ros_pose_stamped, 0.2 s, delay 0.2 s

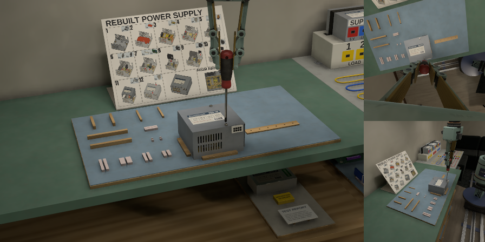R 897 -97 288, 1 -1 -100, -100 2 -1, 30. Base. Camera 914 1263 816, 7 -89 -46, -100 -6 -3
pose: {position: {x: 0.8969, y: -0.0966, z: 0.2883}, orientation: {x: 0.702, y: -0.712, z: 0.010, w: 0.000}}
gripper: {position: 0.0305}
base: {forward: 0.0000, left: 0.0000, turn_left: 0.000}

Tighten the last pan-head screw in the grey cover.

pose: {position: {x: 0.8985, y: -0.0973, z: 0.2881}, orientation: {x: 0.890, y: -0.457, z: 0.009, w: -0.003}}
gripper: {position: 0.0211}
